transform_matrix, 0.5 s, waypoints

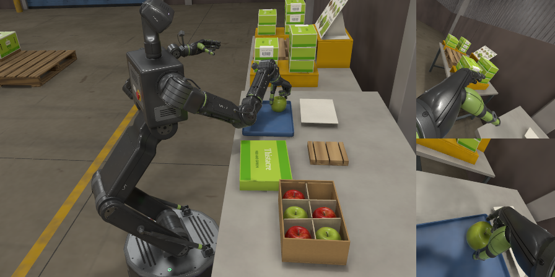R 612 13 908, -2 0 -100, 96 26 -2, 59, tips 15 -4 125, 15 97 125, 6 43 74, -10 40 66, -21 39 60. L 450 400 1088, 79 -58 -22, -61 -77 -18, 96, tips 15 12 123, 21 -106 124, 4 -106 125, -13 -107 122, -28 -104 102. Base. Camera -310 -1457 1693, 30 81 -50, 93 -37 -5
right matrix: -0.263 0.965 -0.019 0.612 0.965 0.263 0.003 0.013 0.008 -0.018 -1.000 0.908; gripper: 0.059; thumb: 0.015 -0.004 0.125; index: 0.015 0.097 0.125; middle: 0.006 0.043 0.074; ring: -0.010 0.040 0.066; little: -0.021 0.039 0.060
left matrix: 0.067 -0.613 0.787 0.450 -0.277 -0.770 -0.575 0.400 0.959 -0.179 -0.221 1.088; gripper: 0.096; thumb: 0.015 0.012 0.123; index: 0.021 -0.106 0.124; middle: 0.004 -0.106 0.125; ring: -0.013 -0.107 0.122; little: -0.028 -0.104 0.102
base: 0.000 0.000 0.000

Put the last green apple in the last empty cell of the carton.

right matrix: -0.263 0.965 -0.018 0.611 0.965 0.263 0.004 0.013 0.008 -0.016 -1.000 0.904; gripper: 0.032; thumb: 0.015 0.009 0.125; index: 0.015 0.082 0.125; ring: -0.010 0.040 0.065; little: -0.021 0.039 0.058
left matrix: 0.066 -0.612 0.788 0.450 -0.278 -0.769 -0.575 0.400 0.958 -0.181 -0.221 1.088
